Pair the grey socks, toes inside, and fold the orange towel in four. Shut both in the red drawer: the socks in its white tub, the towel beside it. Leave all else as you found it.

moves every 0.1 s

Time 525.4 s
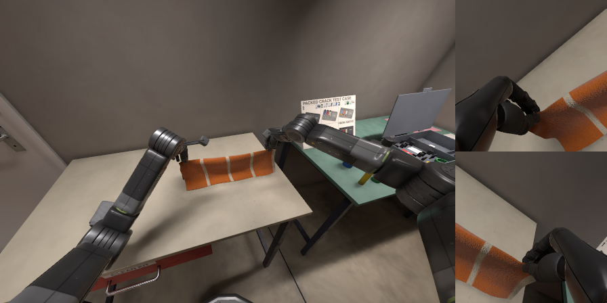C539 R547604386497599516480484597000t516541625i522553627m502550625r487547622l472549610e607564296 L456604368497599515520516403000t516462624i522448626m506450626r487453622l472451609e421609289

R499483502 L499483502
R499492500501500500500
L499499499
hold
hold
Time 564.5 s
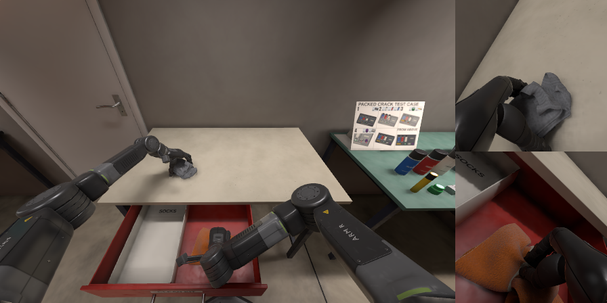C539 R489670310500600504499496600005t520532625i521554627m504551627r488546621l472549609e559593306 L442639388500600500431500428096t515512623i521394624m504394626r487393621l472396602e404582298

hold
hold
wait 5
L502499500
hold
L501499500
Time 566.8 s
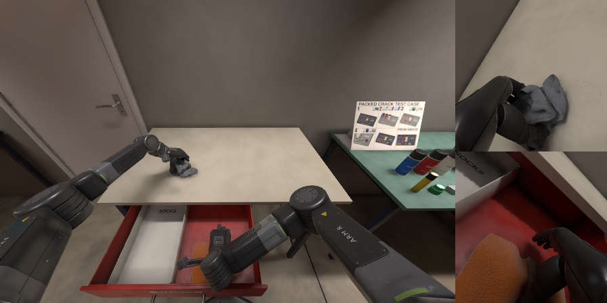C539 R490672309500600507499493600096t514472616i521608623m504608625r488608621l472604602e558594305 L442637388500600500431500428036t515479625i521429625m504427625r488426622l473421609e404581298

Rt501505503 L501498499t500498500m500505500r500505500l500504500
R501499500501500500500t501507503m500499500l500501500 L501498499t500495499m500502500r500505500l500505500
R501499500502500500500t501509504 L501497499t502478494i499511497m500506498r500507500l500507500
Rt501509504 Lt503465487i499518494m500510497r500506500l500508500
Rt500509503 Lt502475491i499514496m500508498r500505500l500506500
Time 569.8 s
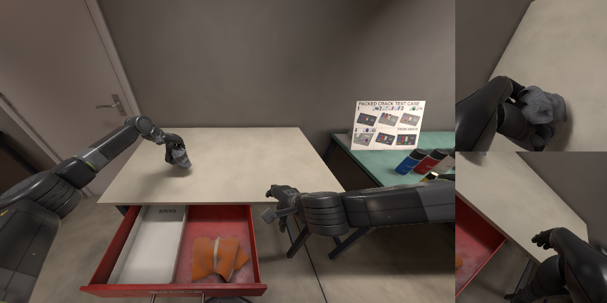C539 R542618318499600505486494599096t515487623i521606624m504607625r488607621l472605602e622550280 L442617388500600500431500428016t515470624i521439625m504439625r487444622l472442610e400573298

R518495503
hold
hold
hold
hold
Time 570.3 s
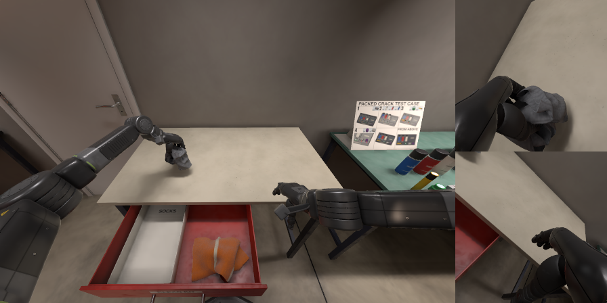C539 R546617319499600505485495599096t515487623i521606624m504607625r488607621l472605602e626550274 L442617388500600500431500428016t515470624i521439625m504439625r487444622l472442610e400573298

hold
hold
L499498498
hold
hold
L500499499
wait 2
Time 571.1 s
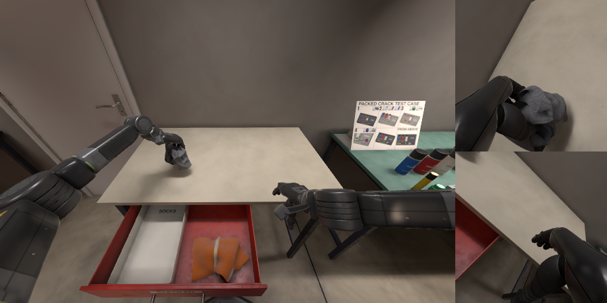C539 R546617319499600505486494599096t515487623i521606624m504607625r488607621l472605602e626550275 L441617387500600500431500428016t515470624i521439625m504439625r487444622l472442610e400573298

L498500487500498500500
L496500474500497500500e474500480
L492501459500495500500e463500470
L491502451500494500500e460499463
L490503446500493499500
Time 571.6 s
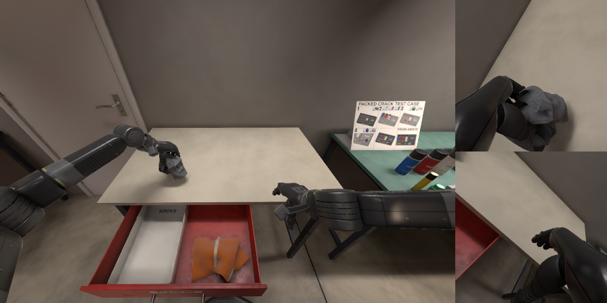C539 R546617319499600505485495599096t515487623i521606624m504607625r488607621l472605602e626550275 L438618371499600500437500423016t515470624i521439625m504439625r487444622l472442610e387573287

L491502446500493499500
L492502447499494500500
L492502447499494500500
L491502447500493500500
L491502446500493500500
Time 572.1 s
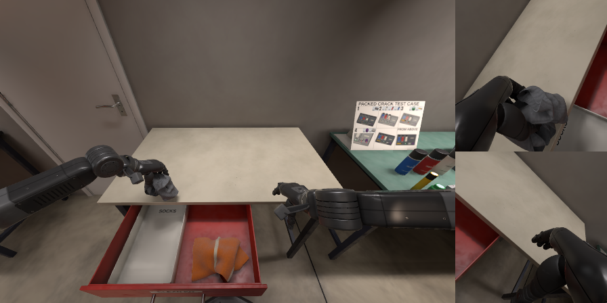C539 R546617319499600505485495599096t515487623i521606624m504607625r488607621l472605602e626550275 L434620344500600501447501415016t515470624i521439625m504439625r487444622l472442610e371571266

L491502446499493500500
L492503448499494500500
L492508449499493500500
L492515452499493500500
L493525460499492500500
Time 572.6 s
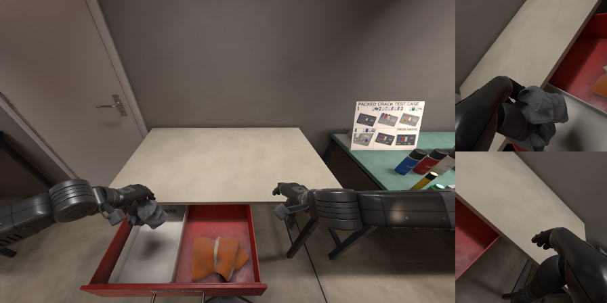C539 R546617320499600506485494599096t515487623i521606624m504607625r488607621l472605602e626550275 L429624320500600500457500410016t515470624i521439625m504439625r487444622l472442610e364564245

L494534468500492500500
L496542479500493500500
L497546488499494500500
L499548495499494500500
L499548497500494500500
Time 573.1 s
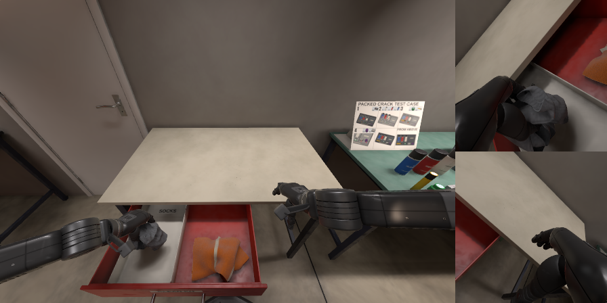C539 R546617320499600506486494599096t515487623i521606624m504607625r488607621l472605602e626550275 L427647311500600499469499405016t515470624i521439625m504439625r487444622l472442610e363566241

L499547498500494500500e504520512
L499545498500495500500
L499538499501497500500
L500533498500498500500
L500526500
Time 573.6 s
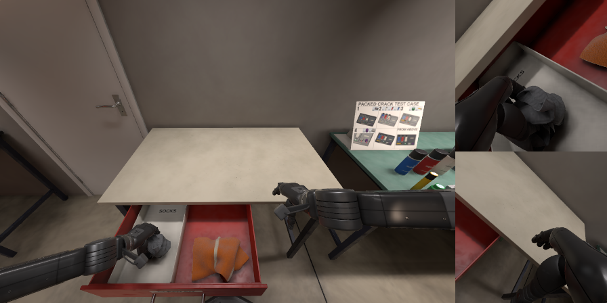C539 R546617320499600506485494599096t515487623i521606624m504607625r488607621l472605602e626550275 L427667310501600499475500403016t515470624i521439625m504439625r487444622l472442610e366576246

L500522500
L500513500
hold
hold
L500499500
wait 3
L500500502
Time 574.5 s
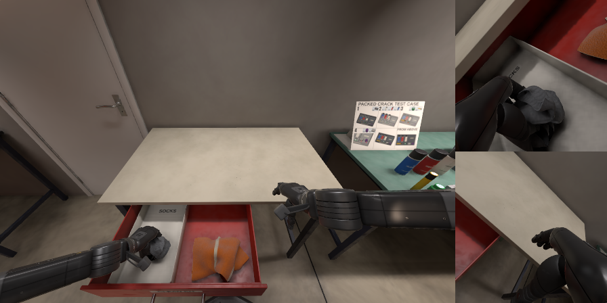C539 R546617320499600506485494599096t515487623i521606624m504607625r488607621l472605602e626550275 L427672310500600499475500403016t515470624i521439625m504439625r487444622l472442610e367580247

hold
hold
hold
Lt500499500
Lt500505501i500494501m500493501r500492501l499493501
Lt500515501i500483501m500483501r500482501l499481502
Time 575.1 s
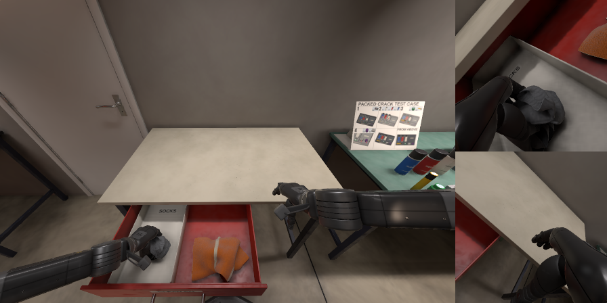C539 R546617320499600506485494599096t515487623i521606624m504607625r488607621l472605602e626550275 L427672311500600499475500403023t515473625i521435626m504435626r487439622l471438611e367580248

Lt500522500i500476500m500482500r500472500l499475501
Li500481499m500481499r501479499l502478498
Lt500510499r500486499l501487497
Ll502494498
L500499500
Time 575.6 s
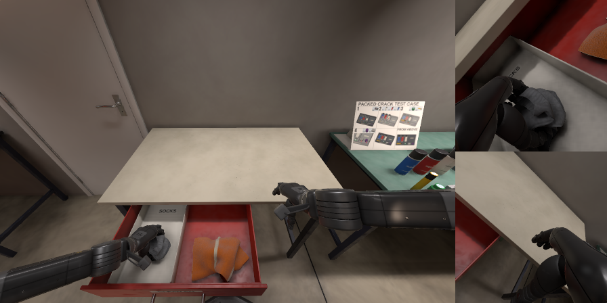C539 R546617320499600506485494599096t515487623i521606624m504607625r488607621l472605602e626550275 L427672311500600499475500403066t515493624i521413625m504413625r487412622l473413610e367580248

hold
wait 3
L500498500
hold
L501498500
L501498500
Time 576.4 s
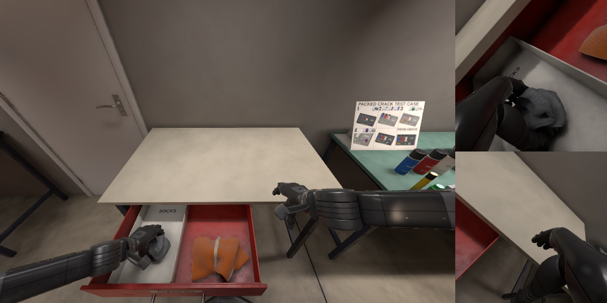C539 R546617320499600506485494599096t515487623i521606624m504607625r488607621l472605602e626550275 L427671311500600499475500403066t515493624i521413625m504412625r487412622l473412610e367580248

hold
L500498500
L500496500
L500487500501502500500
L500475500501505500500
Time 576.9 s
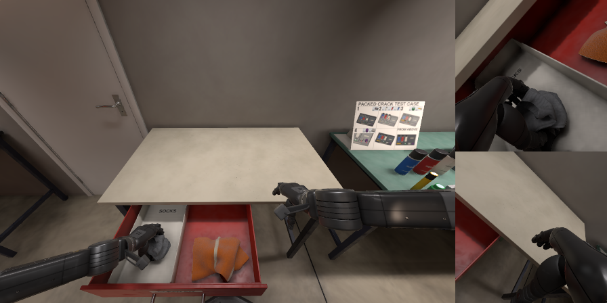C539 R546617320499600506485494599096t515487623i521606624m504607625r488607621l472605602e626550275 L427668311500600500473500404066t515493624i521413625m504412625r487412622l473412610e367579247

L500464501500507501500
L502459500500508501500
L507462499500512500500
L514470497500515499500
L522482496499518500500
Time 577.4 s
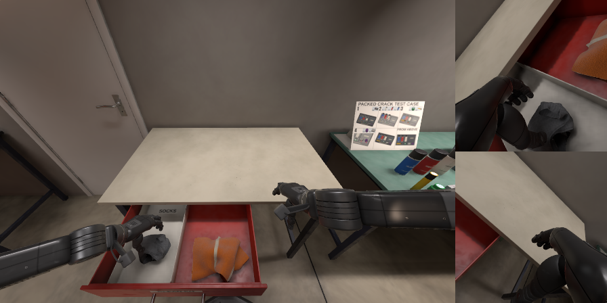C539 R546617320499600506486494599096t515487623i521606624m504607625r488607621l472605602e626550275 L430651310500600500455500411066t515493624i521413625m504412625r487412622l473412610e364569244

L527493495500518500500
L530500495500519500500
L529501494500519500500
L529501494500519500500e506506520
L528500494500519500500e506505520
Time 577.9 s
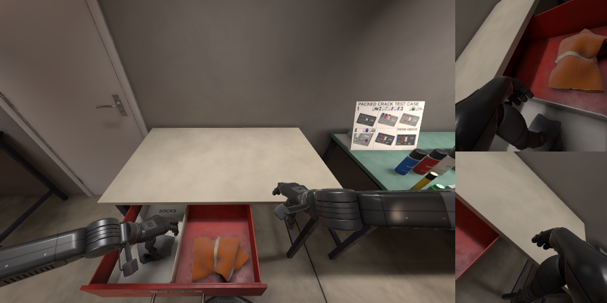C539 R546617320499600506485494599096t515487623i521606624m504607625r488607621l472605602e626550275 L445650307500600500428500431066t515493624i521413625m504412625r487412622l473412610e366572250

L529500495500519500500
L529501494499519500500
L529501494499519500500
L528500494500519500500
L528500494500519499500
